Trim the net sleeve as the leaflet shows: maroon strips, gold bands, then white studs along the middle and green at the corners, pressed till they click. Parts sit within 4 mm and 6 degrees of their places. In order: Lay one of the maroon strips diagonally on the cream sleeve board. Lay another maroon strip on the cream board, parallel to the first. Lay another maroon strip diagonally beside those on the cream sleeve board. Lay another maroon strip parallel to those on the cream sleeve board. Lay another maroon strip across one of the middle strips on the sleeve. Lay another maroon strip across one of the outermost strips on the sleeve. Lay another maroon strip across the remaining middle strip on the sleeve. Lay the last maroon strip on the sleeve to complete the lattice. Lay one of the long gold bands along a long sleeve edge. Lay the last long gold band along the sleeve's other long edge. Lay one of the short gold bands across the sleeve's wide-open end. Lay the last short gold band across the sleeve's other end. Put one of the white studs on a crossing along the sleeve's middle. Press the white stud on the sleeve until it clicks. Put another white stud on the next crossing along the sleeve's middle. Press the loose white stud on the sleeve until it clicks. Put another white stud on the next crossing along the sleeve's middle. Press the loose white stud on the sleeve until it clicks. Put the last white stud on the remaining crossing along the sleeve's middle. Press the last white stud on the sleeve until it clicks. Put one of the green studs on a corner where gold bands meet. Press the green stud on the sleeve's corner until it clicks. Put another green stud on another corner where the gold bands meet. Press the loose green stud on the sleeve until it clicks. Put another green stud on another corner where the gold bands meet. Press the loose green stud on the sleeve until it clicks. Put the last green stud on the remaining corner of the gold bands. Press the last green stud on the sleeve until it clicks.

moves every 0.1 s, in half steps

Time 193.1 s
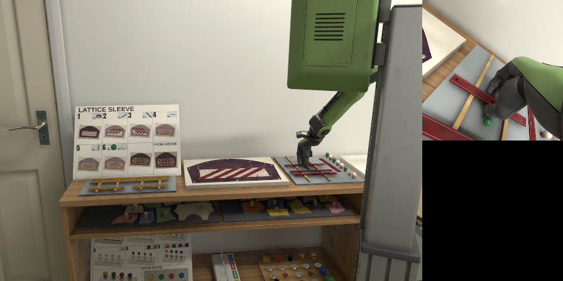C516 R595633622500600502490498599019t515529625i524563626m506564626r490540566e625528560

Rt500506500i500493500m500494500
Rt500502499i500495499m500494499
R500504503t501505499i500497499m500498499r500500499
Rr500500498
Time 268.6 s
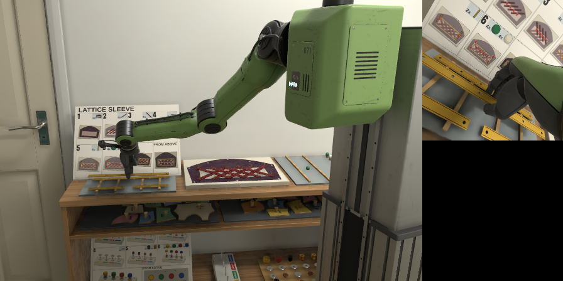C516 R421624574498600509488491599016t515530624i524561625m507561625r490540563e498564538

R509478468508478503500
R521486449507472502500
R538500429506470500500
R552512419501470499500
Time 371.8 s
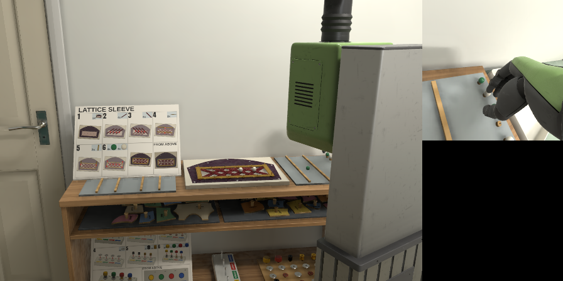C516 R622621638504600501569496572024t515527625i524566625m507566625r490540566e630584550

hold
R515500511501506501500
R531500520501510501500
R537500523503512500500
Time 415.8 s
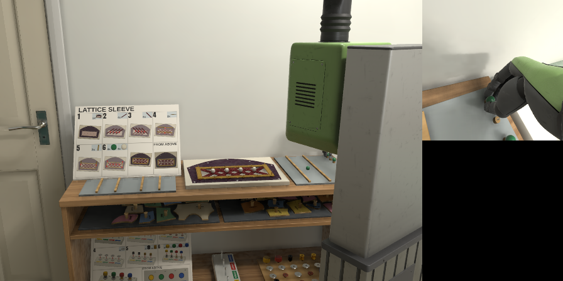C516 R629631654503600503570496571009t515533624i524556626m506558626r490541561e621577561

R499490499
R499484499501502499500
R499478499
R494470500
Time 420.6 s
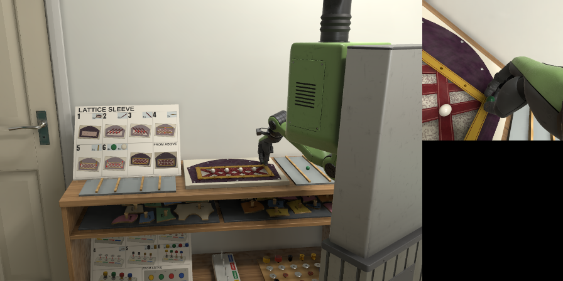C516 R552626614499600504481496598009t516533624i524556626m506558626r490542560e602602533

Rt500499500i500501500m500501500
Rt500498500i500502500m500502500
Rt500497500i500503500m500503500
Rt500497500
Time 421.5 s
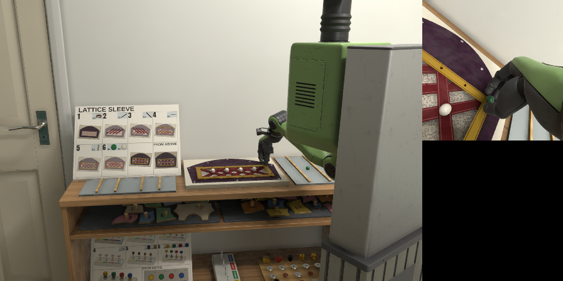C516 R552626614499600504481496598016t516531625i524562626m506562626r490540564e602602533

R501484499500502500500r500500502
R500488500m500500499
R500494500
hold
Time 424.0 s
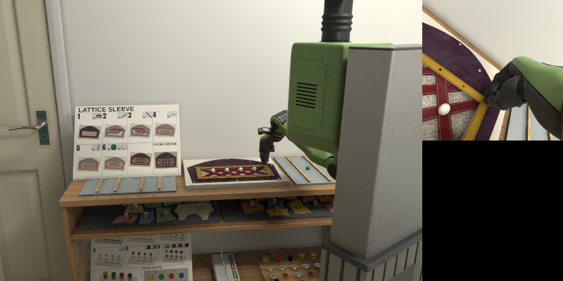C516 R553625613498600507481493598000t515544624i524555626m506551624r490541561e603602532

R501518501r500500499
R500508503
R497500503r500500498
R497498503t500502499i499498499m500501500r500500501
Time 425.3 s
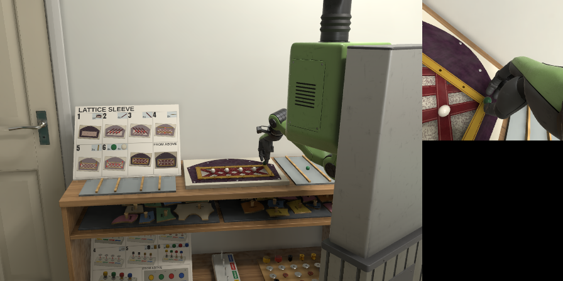C516 R553624614499600504482496598016t515531624i523562625m506562626r490540566e602602533

R500508500
R499510499500498500500
R499512499
R499510501
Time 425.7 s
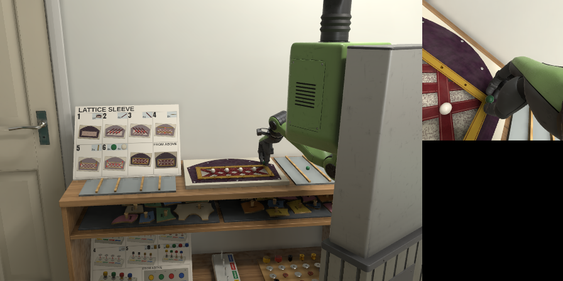C516 R552627613499600504481496598016t515531624i523562625m506562626r490540566e602602533

R499506501
hold
R500500500
Rt500505500i500497500m500495500
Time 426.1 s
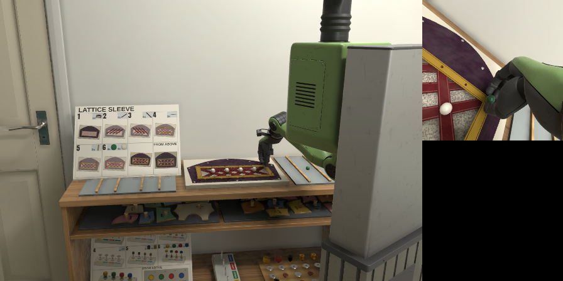C516 R552627614499600504481496598016t515531624i523562625m506562626r490540566e602602533

Ri500496500
Rt500505500m500494500
Rt500501499i501500500m500499499
Rt500505498i500499499m500497498r500500499
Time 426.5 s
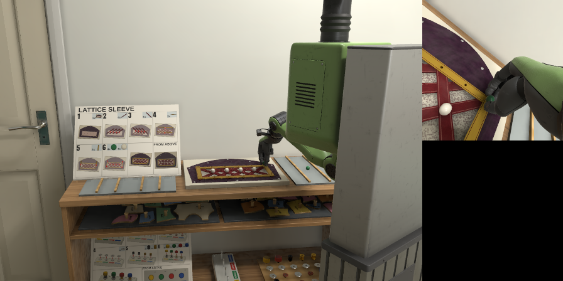C516 R552627614499600504481496598011t515534625i524560625m506559626r490540566e602602533

Rm500498498r500500497
Rm500497499
R500498500r500500497
R500496500r500501498
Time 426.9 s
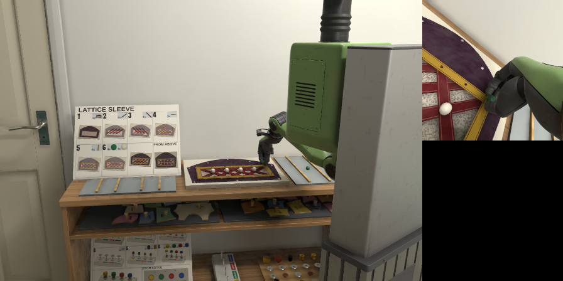C516 R552627614499600504481496598010t515535624i524560625m506559626r490540562e602602533

R500494500r500501498
R500492500
hold
hold
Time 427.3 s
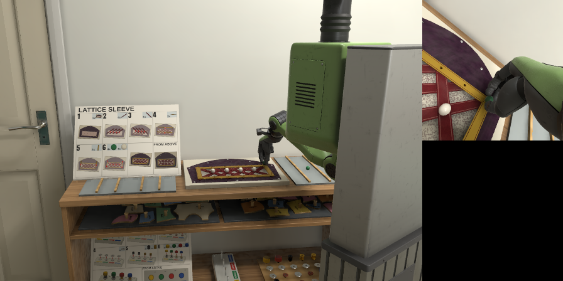C516 R552626614499600504481496598009t515535624i524559625m506558626r490541561e602602533

hold
R499494499t500502500m500499500
R499492499t500499500i500501500m500501500
R499490501t500498500i500502500m500502500
R500490500500502500500t500496500i500504500m500503500
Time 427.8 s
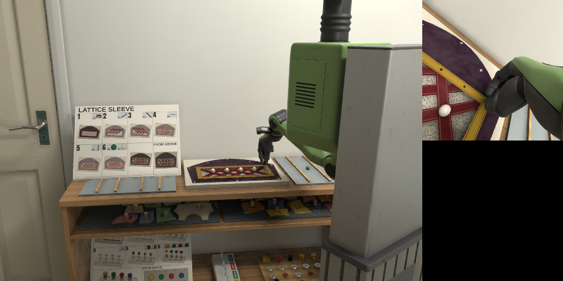C516 R552625614499600505481495598010t515535624i524560625m506559626r490541561e602602533

R504488502t500493500i500506500m500508500r500499502
R510486502500506500500i500504501r500499504
R519484507501512501500i500503501
R533482510500518503500m500501500r500500503
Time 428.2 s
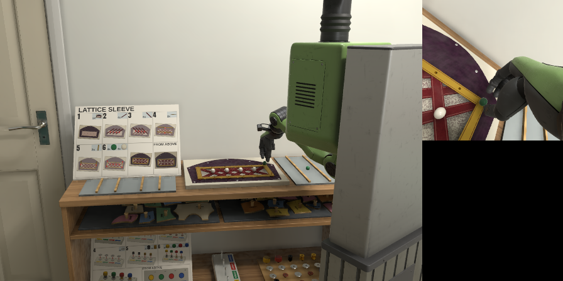C516 R554622615499600505485495599023t515528624i524566625m506566626r490540564e603601535

R550486509500526503500
R566492505497532503500
R574504499496536501500r500500501
R576512492493536498500
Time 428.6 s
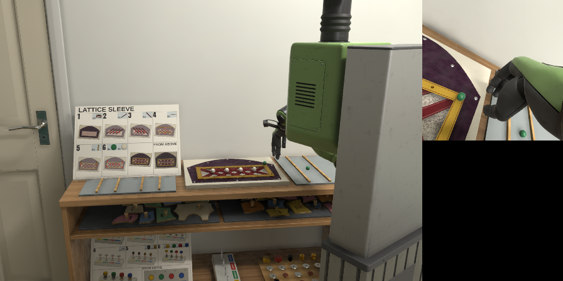C516 R567620616498600503507497600023t515528624i524566625m506566625r490540566e612599537

R576514489495536497500
R574510490496536498500
R574502493499536499500
R573494494502536496500
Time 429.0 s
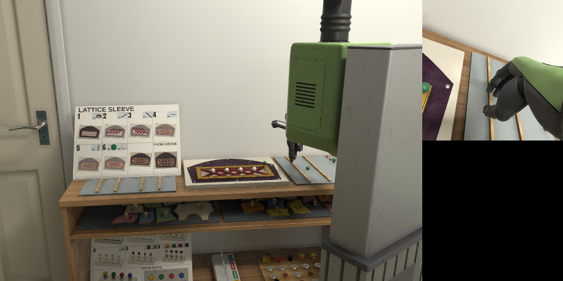C516 R582623614499600501533500595023t515528624i524566625m506566625r490540566e622597536

R573492494503536497500
R570492494504534496500
R557494492504528496500
R540494494503520497500
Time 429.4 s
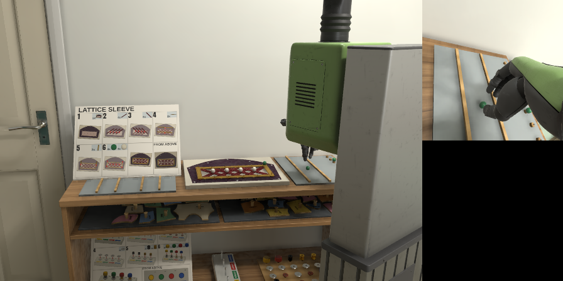C516 R596621613502600503554496584023t515528624i524566625m506566625r490540566e632593537

R521498497500512497500
hold
hold
hold
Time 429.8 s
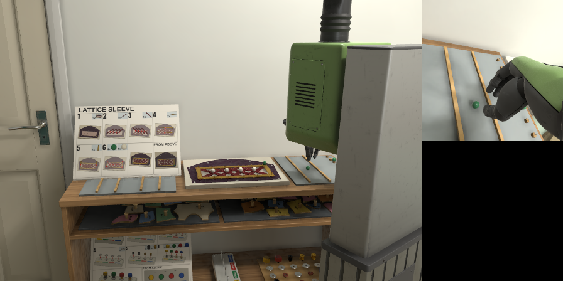C516 R599621612503600503558496581023t515528624i524566625m506566625r490540566e633592537

R496510504500490500500
R488524508500484500500
R490532506500482500500
R493534504501484501500
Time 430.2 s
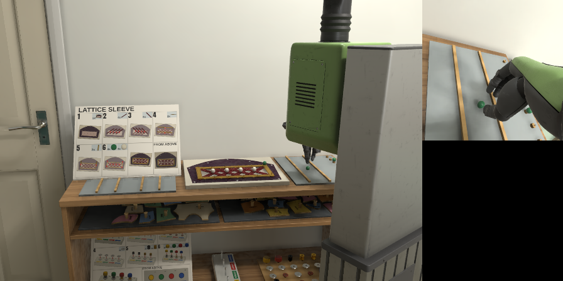C516 R597625613503600503551496586023t515528624i524566625m506566625r490540566e633593536

R497534503501486501500
R499530501500490500500
R500524500500492500500
R499516499
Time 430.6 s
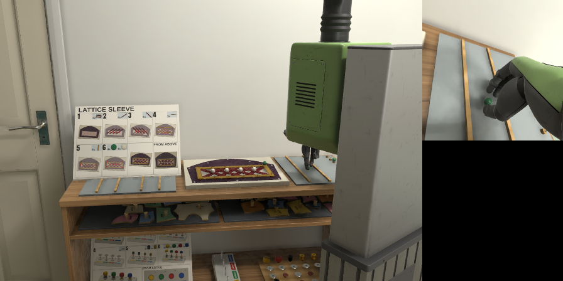C516 R597631614502600504544495590023t515528624i524566625m506566625r490540566e634594533

R499510499500498500500
R500504500500498500500
R500502500
Rt500499501
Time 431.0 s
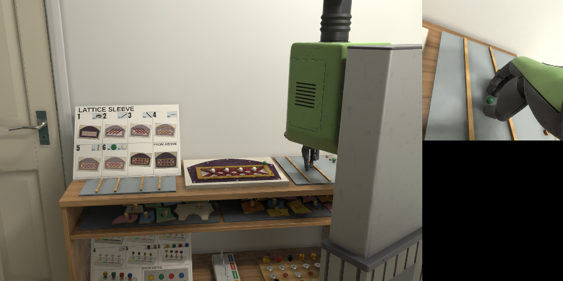C516 R597633614502600504542495590023t515528624i524566625m506566625r490540566e634594532

hold
Rt500503501i500495500m500495500
Rt501504500
Rt501505500i500495500m500494500
Rt501506500i500495500m500494500
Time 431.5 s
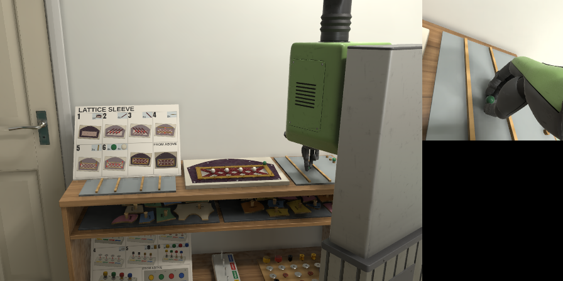C516 R597632614502600504542495590015t514531625i524561626m506561626r490540566e634594532

Ri500495500m500494500
Rt501506500i500494500m500494500
Rt501502499i500494499m500499499
Ri500494500
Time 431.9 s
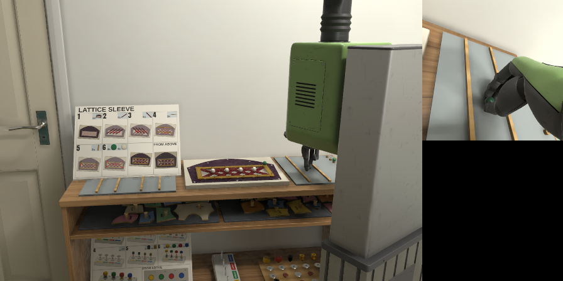C516 R596632614502600504542495590009t514532625i524555626m507557626r490540566e634594532

Rt501508498i499498499m500496498r500500499
Rt501509498r500500497
hold
Rr500500497
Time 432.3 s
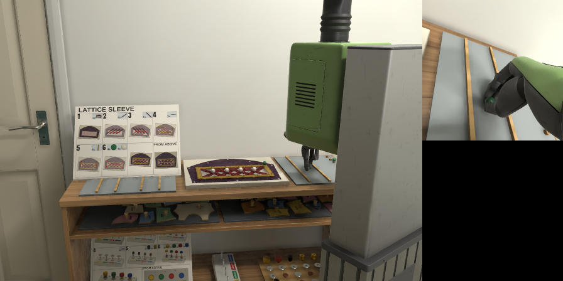C516 R596632614502600504542495590009t514532625i524555625m507557626r490540563e634594532

Rr500501498
hold
hold
R504498502
R504494502
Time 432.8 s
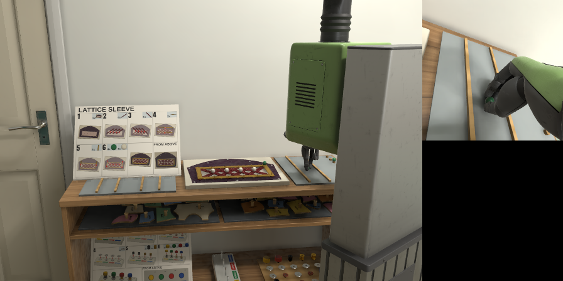C516 R597632614502600504542495590008t515533625i524556626m507557626r490541562e634594532

R501486501501502499500
R500478500
R496466498501502499500r500500499
R490458498503500497500
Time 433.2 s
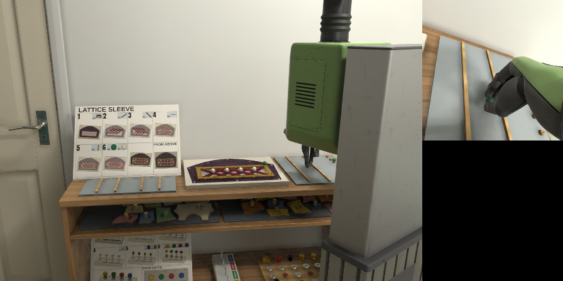C516 R597628614503600505543494590008t515533625i524556626m507557626r490541562e634593534

R479460494504492499500
R467470490504484502500
R454482472501476501500
R446492454499470501500
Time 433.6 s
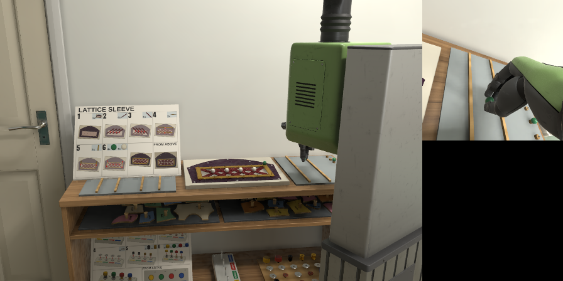C516 R590621611502600508534492594008t515533625i524556626m507557626r490541561e633594533

R444502437494468500500
R446508430494466500500
R448504429496466501500
R449496433499466501500
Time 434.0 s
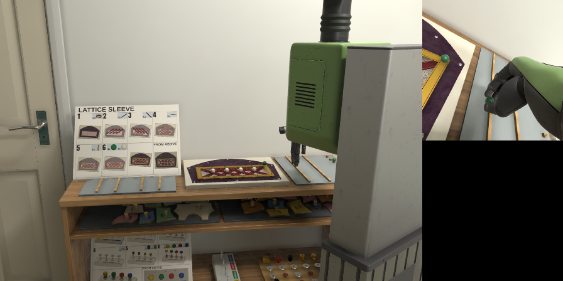C516 R579622597501600506511494599008t515533625i524556626m507557626r490541561e631599524

R458494444499472501500
R471498456497480500500
R484500476
hold
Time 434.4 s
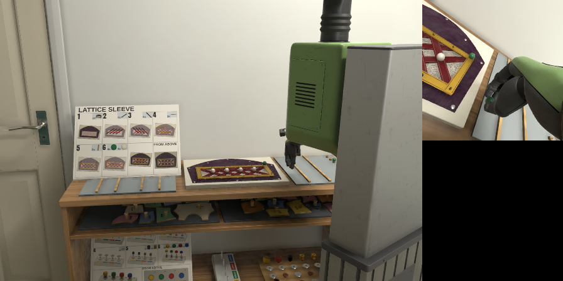C516 R573621588500600505496495600008t515533625i524556626m507557626r490541561e629602518

R497500500
R499500499500500500500
B500500501
B500500511
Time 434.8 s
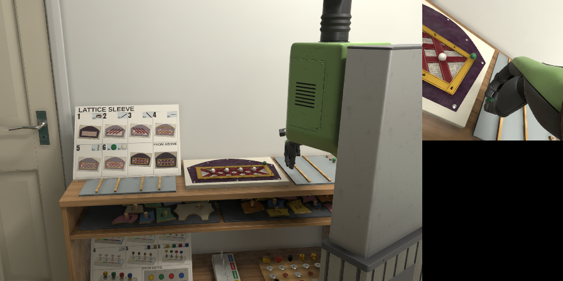C516 R573621588500600504496496600008t515533625i524556626m507557626r490541561e629602518

B500500528
R499500501 B500500544
R496500501 B500500548
B500500539
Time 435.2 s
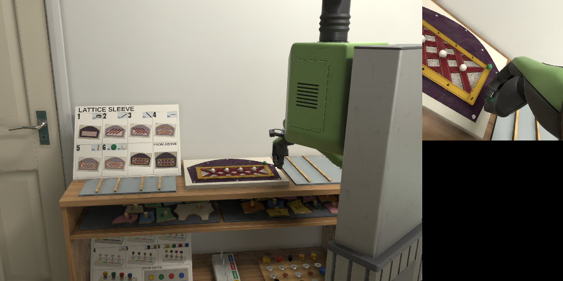C516 R559621587499600504485496599008t515533625i524556626m507557626r490541561e622602523

B500500521
hold
R504500499
hold
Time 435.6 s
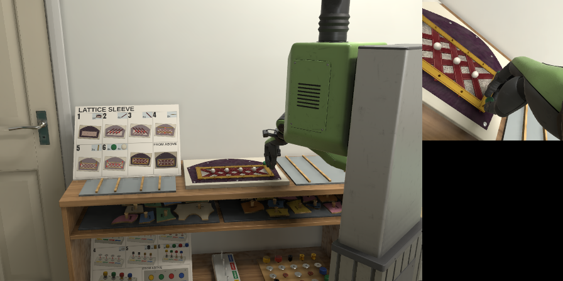C516 R555621587499600504481496598008t515533625i524556626m507557626r490541561e619602525

hold
hold
R500512500500498500500
R501522499500496500500
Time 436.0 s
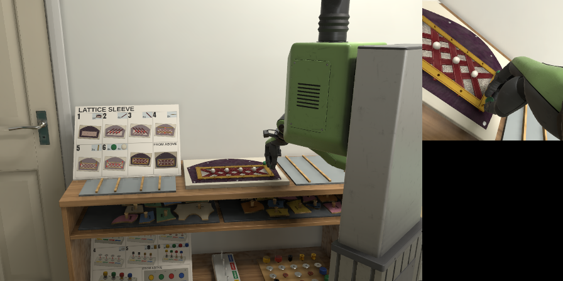C516 R555622587499600504481495598008t515533625i524556626m507557626r490541561e620602525

R501520499
R500510500
R497506500
R499506499500498500500
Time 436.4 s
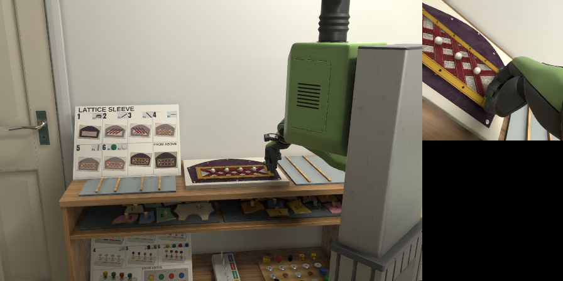C516 R555625587499600504480496598008t515533625i524556626m507557626r490541561e621602523

R500506500
R500506500
R500508500
R499508499500498500500t499507499i500497499
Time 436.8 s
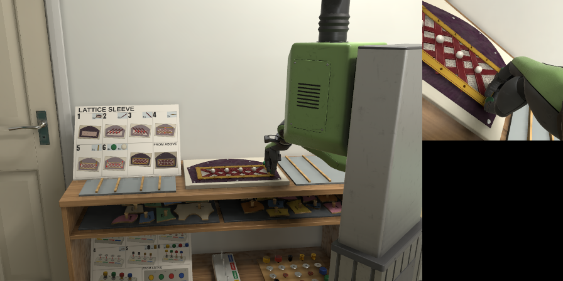C516 R555626587499600504479496598008t515533625i524556626m507557626r490541561e621602523

hold
hold
hold
Rt500505499i499498500m499497499
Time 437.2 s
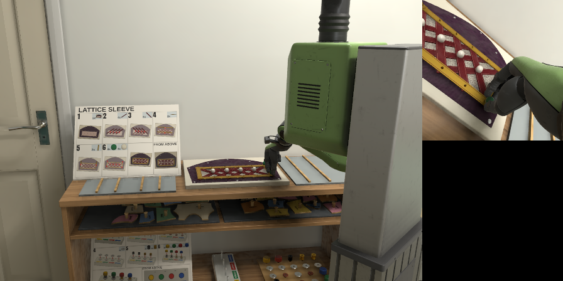C516 R555626586499600504478496597008t514534625i524556626m507557626r490541561e621602523

Rt500502500i500499500m500499500
Rt500499500i500501500m500501500
Rt500498500i500502500m501502500
Rt500496500i500504500m500503500
